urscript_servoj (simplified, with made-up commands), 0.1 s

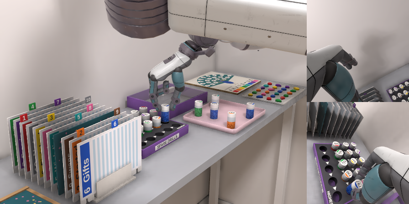R joints 104 46 -85 93 75 -49 8, 820 -143 884, 0 0 -100, 75 66 0, 9, tips 21 38 153, 24 78 154, 9 55 79. L joints 122 24 -55 85 58 -105 47, 831 66 1326, 0 0 -100, -100 0 0, 119, tips 22 14 152, 30 -130 154, 6 -130 154. Torso joints 429. Camera 145 890 1325, 54 -78 -33, -82 -57 0
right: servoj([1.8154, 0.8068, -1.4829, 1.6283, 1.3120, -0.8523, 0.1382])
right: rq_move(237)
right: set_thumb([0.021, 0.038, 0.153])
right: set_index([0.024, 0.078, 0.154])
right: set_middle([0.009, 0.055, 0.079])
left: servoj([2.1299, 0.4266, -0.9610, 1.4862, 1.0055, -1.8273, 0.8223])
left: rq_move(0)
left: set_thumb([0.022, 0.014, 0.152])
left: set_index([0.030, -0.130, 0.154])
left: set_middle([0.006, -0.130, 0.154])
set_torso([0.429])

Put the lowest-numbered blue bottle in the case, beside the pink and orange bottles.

right: servoj([1.8103, 0.8052, -1.4830, 1.6231, 1.3100, -0.8474, 0.1350])
right: rq_move(255)
right: set_thumb([0.024, 0.053, 0.149])
right: set_index([0.025, 0.063, 0.150])
right: set_middle([0.009, 0.056, 0.078])
